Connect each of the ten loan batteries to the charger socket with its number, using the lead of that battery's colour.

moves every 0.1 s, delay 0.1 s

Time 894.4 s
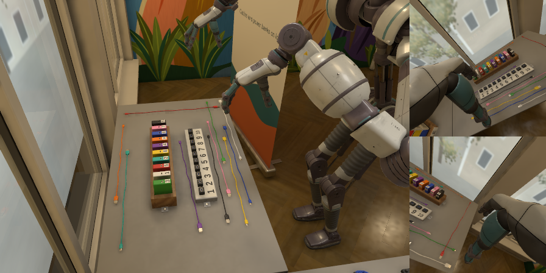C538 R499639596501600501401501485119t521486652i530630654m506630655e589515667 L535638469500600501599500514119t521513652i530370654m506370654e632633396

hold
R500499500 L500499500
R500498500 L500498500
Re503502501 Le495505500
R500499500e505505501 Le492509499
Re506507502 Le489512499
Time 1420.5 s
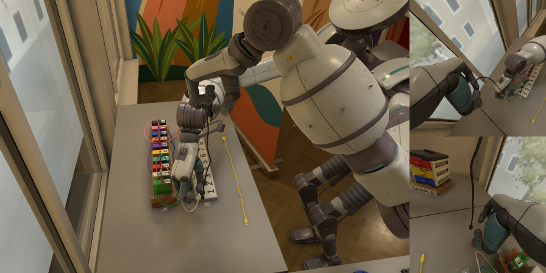C538 R496687411525595479448495415009t524537633i526580635m509554593e521662552 L503597394500600500593500464000t524454633i528432636m509444579e602618348

R507501497
hold
L500500500
R500500500
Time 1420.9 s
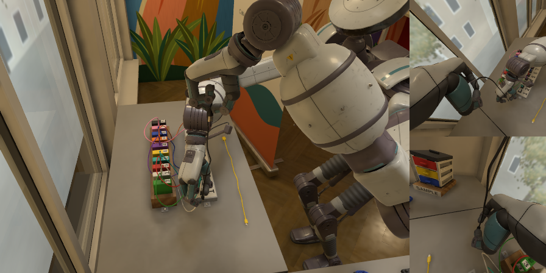C538 R498687410525595479449495414009t524537633i526580635m509554593e521662552 L503597394500600500593500464000t524454633i528432636m509444579e602618348

hold
Rt500503500i500498500
Rt500506500i501495500
hold
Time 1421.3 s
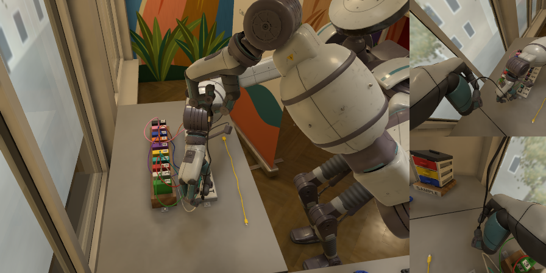C538 R498687410525594479449495414008t524538633i526579635m509554593e521662552 L503597394500600500593500464000t524454633i528432636m509444579e602617348

Ri501495500
Ri500495500
Rt500502500
Rt500502500i500495500
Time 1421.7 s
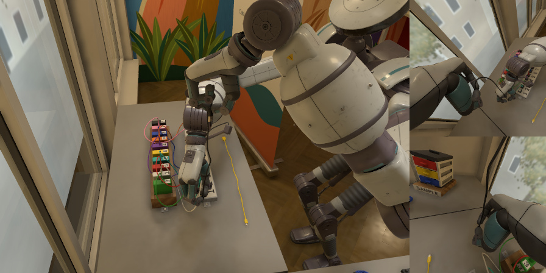C538 R498687410525594479449495414000t524543633i527572635m509554593e521662552 L503597394500600500593500464000t524454633i528432636m509444579e602617348

Rt500503500i501495500
Rt500504500
Rt500499500i500499500
Rt501508495i501492495m500500498
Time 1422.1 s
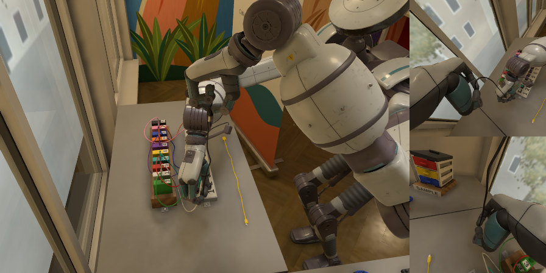C538 R498687410525594479449495414000t524546634i528568636m509554593e521662552 L503597394500600500593500464000t524454633i528432636m509444579e602617348

Rt502517490i503484489m500499496
Rt504523487i505480486
Rt504523487i505479486m500500496
Rm500500496
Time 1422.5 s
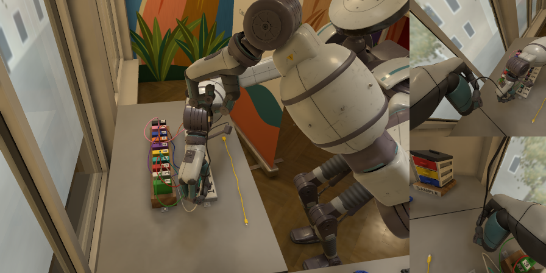C538 R498687410525594479449495414000t524547633i528568635m509553589e521662552 L503597394500600500593500464000t524454633i528432636m509444579e602617348

Rt504523486i505478485m500500496
Rm500500496
R500496502500501500500m500500496 L498501502
R497483509500505500500 L491504510502498500500t504477487i505522484
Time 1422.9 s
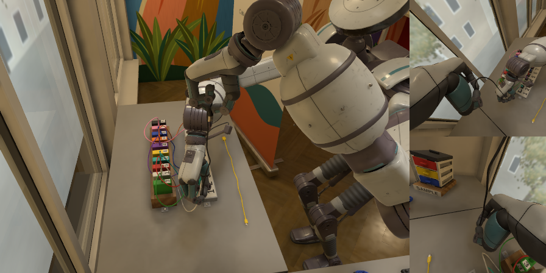C538 R498687410525594479449495414000t524547633i528567635m509554584e521662552 L503597394500600500593500464000t524454633i528432636m509444579e602618348

R493470518499509500500i505477485m500500497 L482507518503495500500
R489463529499512500500 L476510526504493501500
R487464538499514500500t504524486m500501498 L472511530504493501500
R484470544499514500500e497485538 L471512532504492501500e480502511
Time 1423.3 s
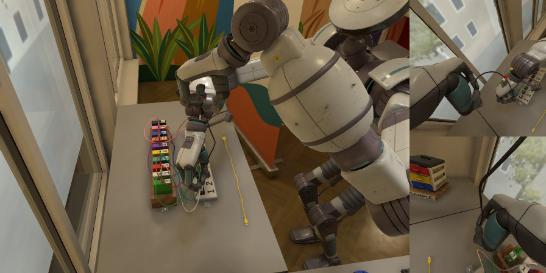C538 R495674418522594475437494423000t524546633i528567636m509554581e519657563 L495600403500600505596502471000t524454633i527432636m509444579e595619351

R482479548500513499500e500488542 L470512531505492501500e480502512
R480490552500511499500t504525485i505477483m500501499e504495544 L471513531505492501500e480504511
R480496552500510499500e507500545 L471515531505492501500
R479500553500509499500e509503545 L471517531504491501500
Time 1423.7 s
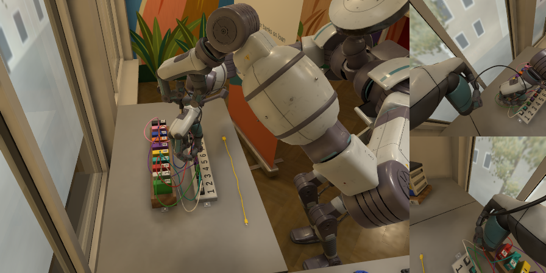C538 R487667439517594470424494436000t524547634i528567636m509555579e521654581 L482605416498599511598504483000t524454633i527432636m509444579e586620357

R479500553500509500500e510501543 L471517530504491501500
R479500553500509500500e512500543 L471517530504492501500
R480499553500509499500e513500541 L472518530505493501500
R480500553500509499500e515501541 L473518529505493502500
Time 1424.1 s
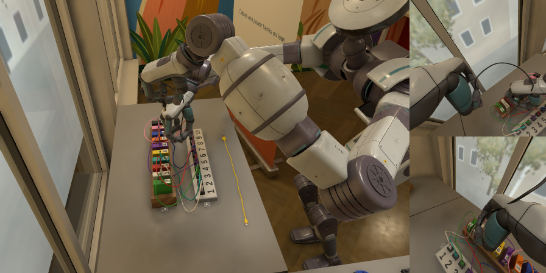C538 R477666462513594467415493447000t524547634i528567636m509556579e525654600 L470613429496598517600505495000t524454633i527432636m509444579e576623364

R480501553500509500500e516499539 L473521528504492501500
R480499553500509500500e517498538 L473521529504492501500
R480500553500509499500e517498535 L474522529504492501500
R479501553500509499500e518498534 L474524528504492501500
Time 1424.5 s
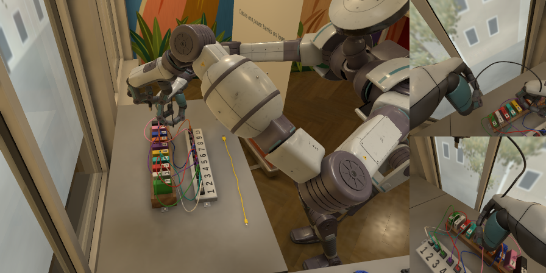C538 R469666484509593465409494459000t524547634i528567636m509556579e532654616 L458621442493597523600506507000t524454633i527432636m509444579e568627371

R479500553499509500500e519497533 L474525527504493501500
R480502553500509500500e519497531 L475525527504493502500
R480505553500510500500e519498529 L475526527504493502500
R480510551500512500500e520501527 L475527526504493501500
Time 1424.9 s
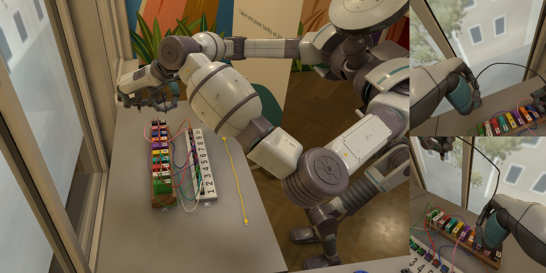C538 R460667507505593464404494471000t524547634i528567636m509556579e541653629 L447632454489595528598506518000t524454633i527432636m509444579e561632379

R481518548499513500500e520504524 L476527526504493501500
R484528542499514500500e519507520 L478524524504493501500
R487533535500514500500 L481522521503494501500
R492530524500512500500 L485516515502496501500
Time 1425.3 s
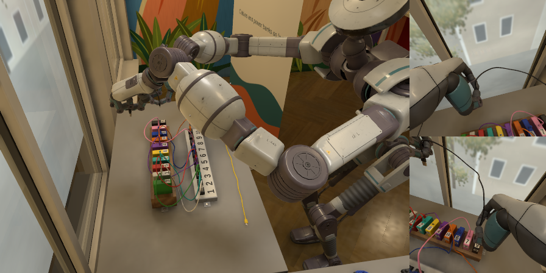C538 R452676526498593462401494491000t524547634i528567636m509556579e549656638 L437643465486594532596505528000t524454633i527432636m509444579e554637388

R495523514500509500500 L489512511502497501500
R498512506500505500500 L495507505
L499502502
hold
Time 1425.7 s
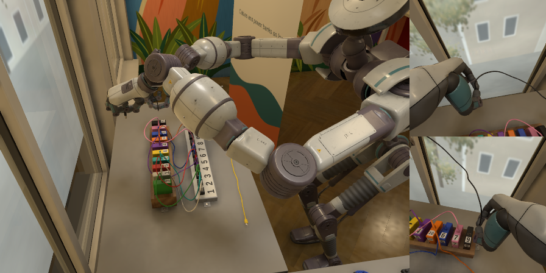C538 R450684532494592462400495501000t524547634i528567636m509556579e551658640 L433647469484593534595505531000t524454633i527432636m509444579e552639391

R500500500
hold
hold
hold
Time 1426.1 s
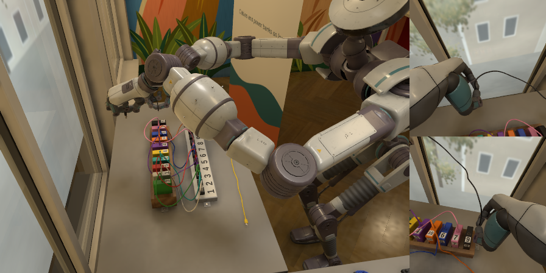C538 R450684532494593463400494501000t524547634i528567636m509556579e551658640 L433647469484593534595505531000t524454633i527432636m509444579e552639391

R500500500
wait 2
R500501499
R500503494
R500505490
R500506487
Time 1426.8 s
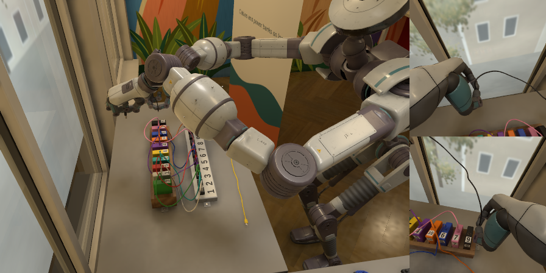C538 R450685530494593463400494501000t524547634i528567636m509556579e550659638 L433647469484593534595505531000t524454633i527432636m509444579e553639391

R500507488
R500508491
R500508495
R501508498
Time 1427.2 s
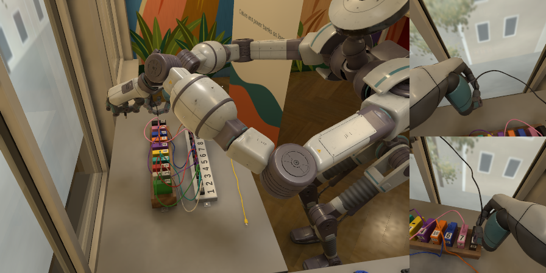C538 R450688526494593463400494501000t524547634i528567636m509556579e548662636 L433647469484593534595505531000t524454633i527432636m509444579e552639391

R501508499
R500508499
R500508499
R500507500
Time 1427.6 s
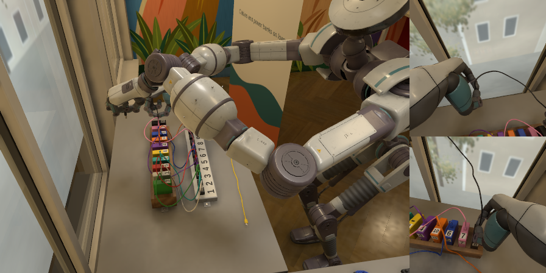C538 R450691526494593463400494501000t524547634i528567636m509556579e549663636 L433647469484593534595505531000t524454633i527432636m509444579e553639391

R500506500
R500505500
R500505500
R499504500
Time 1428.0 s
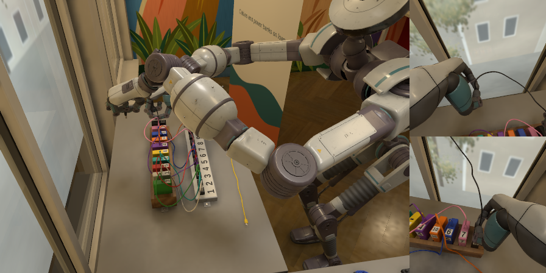C538 R450693525494592462400494501000t524547634i528567636m509556579e549664636 L433646469483593534595506531000t524454633i527432636m509444579e553639391

hold
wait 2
R500504500
R500506500
hold
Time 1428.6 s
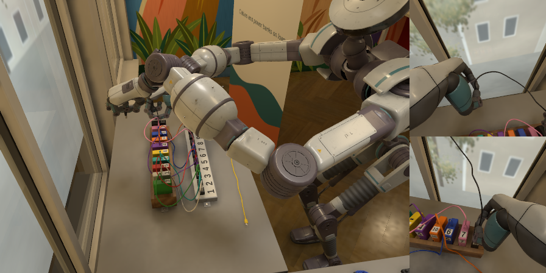C538 R450693525494592462400494501000t524547634i528567636m509556579e549664636 L433647469484593534595506531000t524454633i527432636m509444579e552639391

R499507500
R499507500 L499501500
hold
R500508500
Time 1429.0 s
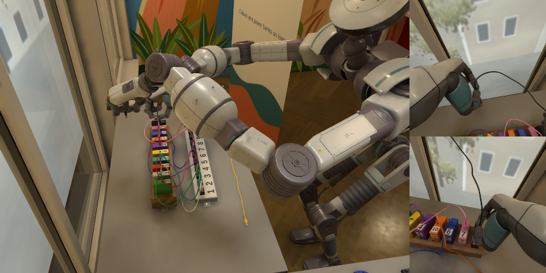C538 R450693526494592462400494501000t524547634i528567636m509556579e549664636 L433646469483593534595506531000t524454633i527432636m509444579e553639391

hold
hold
R499509500500500499500
R499510500t504526484i505475482
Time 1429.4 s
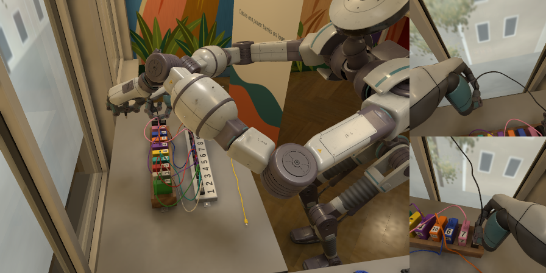C538 R450693526494592462400494501000t524547634i528567636m509556579e549664636 L433646469483593534595506531000t524454633i527432636m509444579e553639391

R500512500
R500512500
R500512500
R499511500
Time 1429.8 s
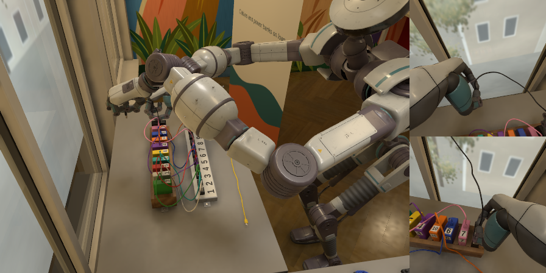C538 R450694526494592462400494501000t523547633i528567636m509556579e550665636 L433646469483593534595506531000t524454633i527432636m509444579e553639391

hold
hold
R499512499
R499513499
R500514500
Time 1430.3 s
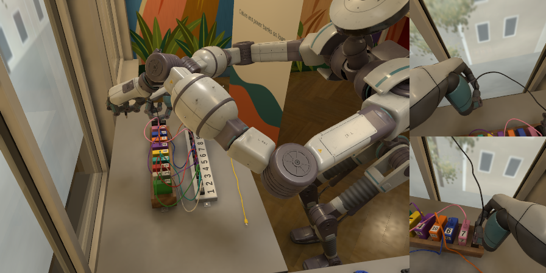C538 R450694526494592462400494501000t523547633i528567636m509556579e550665636 L433646469483593534595506531000t524454633i527432636m509444579e553639391

R499516500
hold
hold
R500509500
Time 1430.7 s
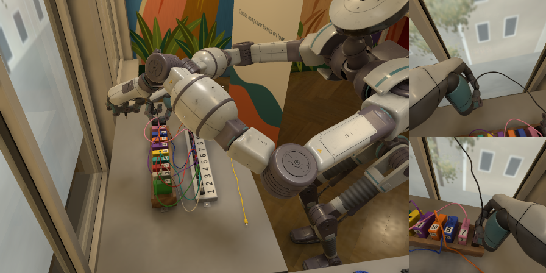C538 R450696525494592462400494501000t522547633i528567636m509556579e550665636 L433646469483593534595506531000t524454633i527432636m509444579e553639391

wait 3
R500505500t503515492i502485491
R500501500t500501499i500498499
Rt500499500i499500500
Ri499501500
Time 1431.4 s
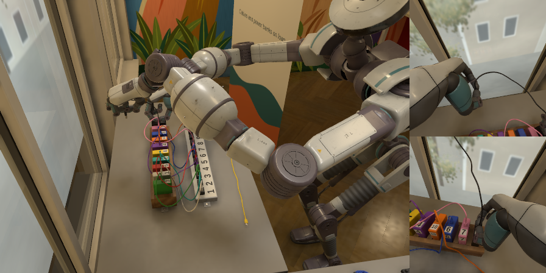C538 R450696526494592462400495501000t523547633i529567636m509556579e550665636 L433647469484593534595505531000t524454633i527432636m509444579e552639391

R500501500t500499500i500501500
R500499501t500499500i500501500
R499487505t500495500i499505500
R499472511t501490500i498511499m500499506 L502501502
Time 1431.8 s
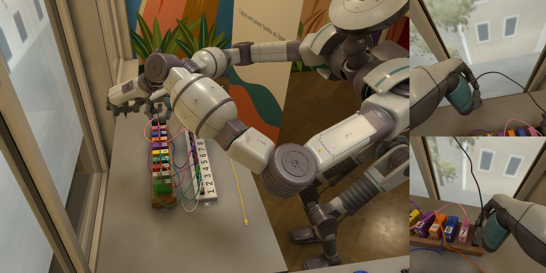C538 R450694526495592462400495501000t522544633i528570637m509556579e550665636 L433647469484593534595505531000t524454633i527432636m509444579e553639391

R499459517t501492500m500498509e501479511 L513504509
R500453523t501497500i499505499m500498509e503476513 L527509519
R501451529t501501500i500500499m500500507e507476516 L537513527
R502456535t501502500i500498500m500501505e511478519 L542514531
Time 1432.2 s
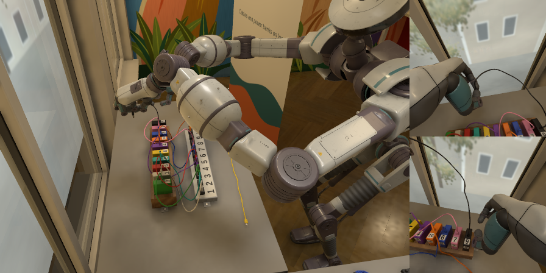C538 R449675535494592462400494502008t524538633i526579635m509553589e551655641 L442650476483593534595506531000t524454633i527432636m509444579e554641388

R503467544e518480524 L544516532
R503475550m500500502 L544516533
R503482553 L544514533e501507501
R504488551 L544516533e499507504
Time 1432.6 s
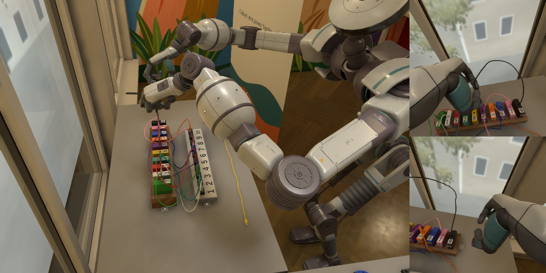C538 R451663555494592462400494501006t524539633i526577636m509554592e560648652 L461656489483592534595506531000t524454633i527432636m509444579e556646387

R503491543 L543516532499500499500e497509507
R502495532 L543519533e496511509
R501498518 L538526531e496515511
L533534528e498520510
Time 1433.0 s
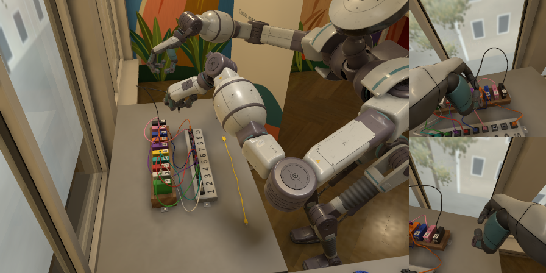C538 R452660570494592462400494501006t524539633i526577636m509554592e568645658 L479664503483593533595506532000t524454633i527432636m509444579e555651390

L525543524e500524510
L516550519e503528508
L508552514e505528507
L502549510e506526505
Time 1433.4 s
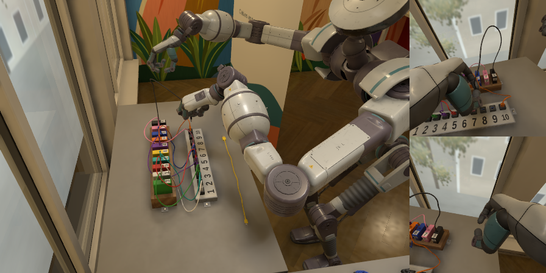C538 R452661570494592462400495501006t524539633i526577636m509554592e568645658 L486684511483593533595506532000t524454633i527432636m509444579e556662394

L499540507e505519504
L500530505
L500515502
L500506500
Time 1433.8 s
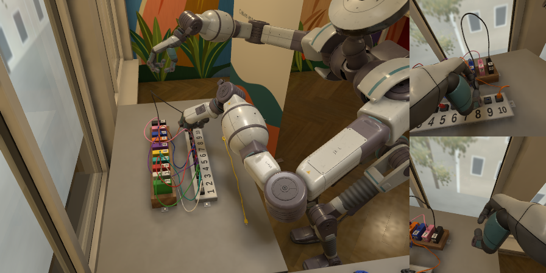C538 R452661570494592462400495501006t524539633i526577636m509554592e568645658 L486697514484593533595505531000t524454633i527432636m509444579e558669396

hold
hold
L500500500
hold
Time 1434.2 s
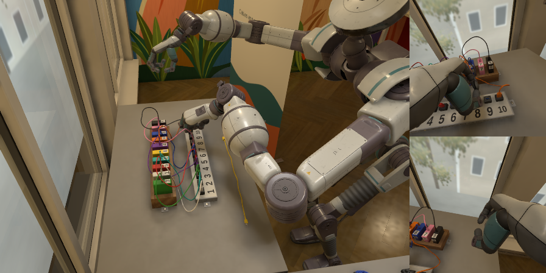C538 R452661570494592462400495501006t524539633i526577636m509554592e568645658 L486697514484593533595506531000t524454633i527432636m509444579e558669396

hold
hold
hold
L500500501
L499502505
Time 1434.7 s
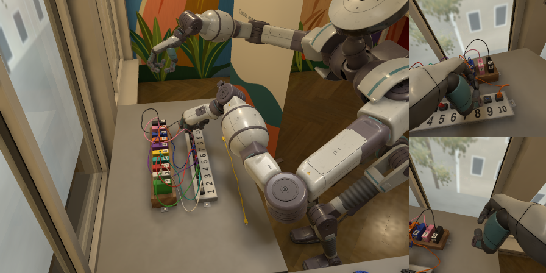C538 R452661570494592462400495501006t524539633i526577636m509554592e568645658 L486697514484593533595506531000t524454633i527432636m509444579e558669396

L498504510
L498506513
L498506514
L498507510
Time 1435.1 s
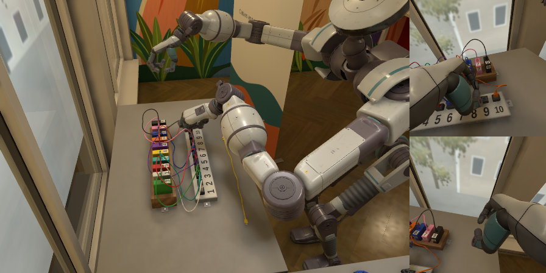C538 R452661570494593462400495501006t524539633i526577636m509554592e568645658 L486699518484593533595505531000t524454633i527432636m509444579e556671400

L499508506
L500508503501500500500
L500508502
L500508500
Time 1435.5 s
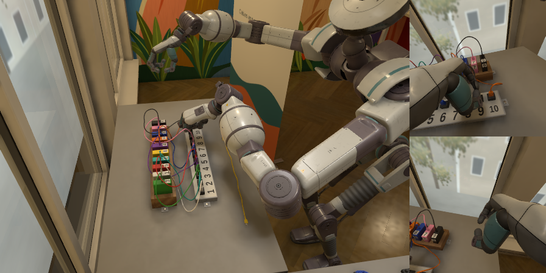C538 R452661570494592462400495501006t524539633i526577636m509554592e568645658 L485703520484593534595505532000t524454633i527432636m509444579e556673402

L500507500
L500507500
L500507500
L500506500
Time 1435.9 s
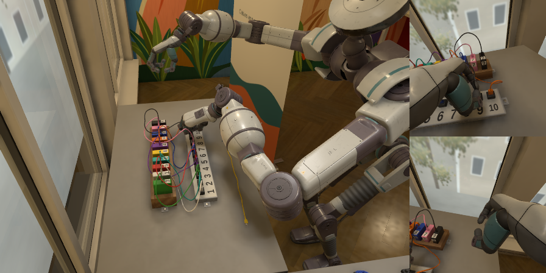C538 R452661570494592462400495501006t524539633i526577636m509554592e568645658 L485706520484593534595505531000t524454633i527432636m509444579e557675402

L500504500
L500504500
hold
hold
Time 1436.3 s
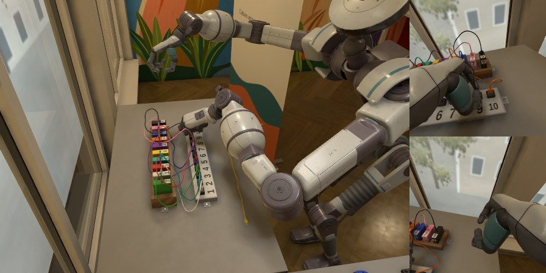C538 R452661570494592462400495501006t524539633i526577636m509554592e568645658 L485706520484593534595505531000t524454633i528432636m509444579e557676402

L500505500
L500507500i506524482
L500508500
L500508500
L500510500
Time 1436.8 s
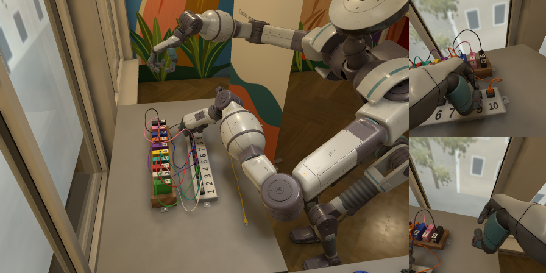C538 R452660570494592462400495501006t524539633i526577636m509554592e568645658 L485707520483593534595506531000t524454633i527432635m509444579e557676402

L500511500
hold
Lt504475485i505524483
hold
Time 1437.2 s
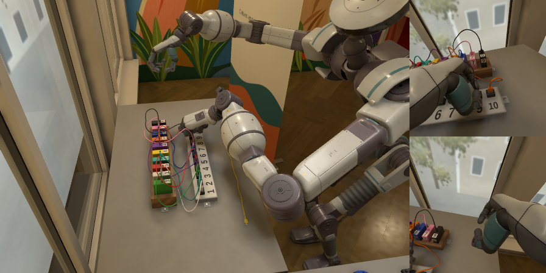C538 R452660570494592462400494501006t524539633i526577636m509554592e568645658 L485708520483592534595506531000t524454633i527432635m509444579e558677402

hold
L500504500t502487494i502513493
L500500500t499500500i499500500
L499499500t500501500
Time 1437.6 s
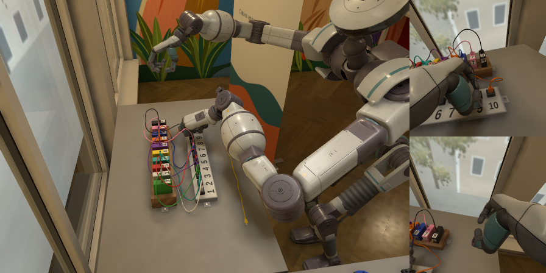C538 R452661570494592462400495501006t524539633i526577636m509554592e568645658 L485708520483593534595505531000t524454633i528432635m509444579e558677402

L500499500t500501500i500499500
L500496500t500501500i500499500
L499492499t500501500i500499500e498494499
L498490499501500499500t500505500i500495499m500500501e497492498
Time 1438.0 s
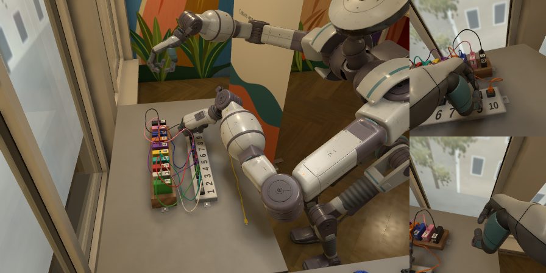C538 R452661570494592462400495501006t524539633i526577636m509554592e568645658 L485707520484593534595505531000t524456633i527430636m509444579e557676402

L498491499t500506500i499492500m500501506
L499495500t500504500m500502509
Li499497500m500502509
Lm499500507
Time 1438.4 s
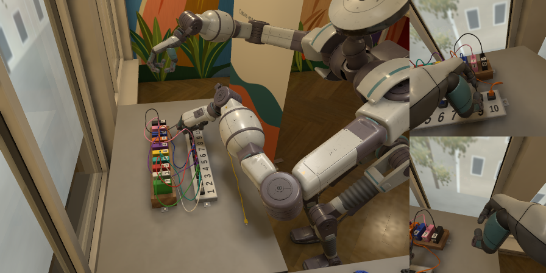C538 R452661570494592462400495501006t524539633i526577636m509554592e568645658 L484703520485593535595504531006t524461633i526423636m509446586e556674401

Lm499499505
Lt500497500i500502500m500499504
Lt501494500i501505500
hold
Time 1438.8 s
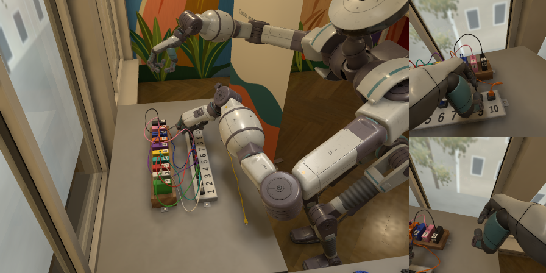C538 R452661570494592462400495501006t524539633i526577636m509554592e568645658 L484703520485593535595504531005t524460633i526424635m508446592e556674401

Li500505500
Lt500498500i501505500
Lt499498500i500505500
Lt500497500i501505500
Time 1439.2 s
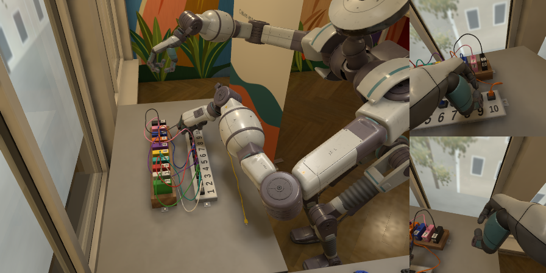C538 R452661570494592462400495501006t524539633i526577636m509554592e568645658 L485703520485593535595504531000t524455633i527430636m509446593e556674401

Lt500496500i501505500
Lt500496500i501505499
Lt500499500i501505499
Lt501490495i502510495m500500498
